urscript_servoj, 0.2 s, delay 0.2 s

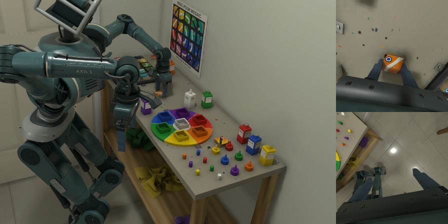R joints 1 130 6 102 131 -88 13, 361 -411 301, 0 0 -100, 0 -100 0, 110. L joints 91 84 -106 121 -98 77 -97, 345 368 22, 0 0 -100, -70 71 0, 48. Torso joints 329. Base. Camera 566 -1245 923, -9 84 -53, 99 15 7
servoj([0.0247, 2.2740, 0.1017, 1.7842, 2.2840, -1.5332, 0.2277]) # right
rq_move(0) # right
servoj([1.5851, 1.4583, -1.8477, 2.1182, -1.7127, 1.3438, -1.6847]) # left
rq_move(144) # left
set_torso([0.329])
set_base([0.000, 0.000, 0.0000])

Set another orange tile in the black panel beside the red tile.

servoj([0.0257, 2.2737, 0.1010, 1.7846, 2.2836, -1.5333, 0.2276]) # right
servoj([1.5980, 1.4645, -1.8330, 2.1253, -1.6984, 1.3673, -1.6870]) # left
rq_move(164) # left
